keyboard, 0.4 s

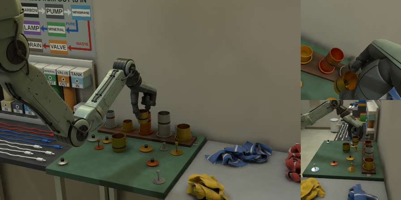R -58 738 1789, 0 100 0, 61 0 79, 25, tips 19 25 148, 20 83 150, 8 54 76, -13 52 68. Base. Camera 895, -1 36 93, 100 4 0

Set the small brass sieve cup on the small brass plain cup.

> a44 r21 w76 x15
